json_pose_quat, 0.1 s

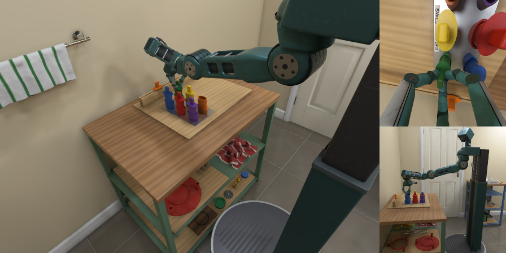R 659 -86 119, 9 -14 -98, 38 92 -10, 10, tips 0 -14 152, 11 6 150, -11 6 150. Base. Camera -127 530 679, 58 -50 -65, -69 -72 -6
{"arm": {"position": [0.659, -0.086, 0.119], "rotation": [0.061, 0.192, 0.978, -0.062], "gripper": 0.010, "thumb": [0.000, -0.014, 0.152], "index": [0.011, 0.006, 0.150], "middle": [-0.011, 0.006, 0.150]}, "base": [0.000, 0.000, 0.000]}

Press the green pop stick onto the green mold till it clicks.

{"arm": {"position": [0.657, -0.086, 0.096], "rotation": [0.049, 0.190, 0.979, -0.061], "gripper": 0.000, "thumb": [0.000, -0.005, 0.148], "index": [0.001, -0.001, 0.145], "middle": [-0.001, 0.000, 0.146]}}
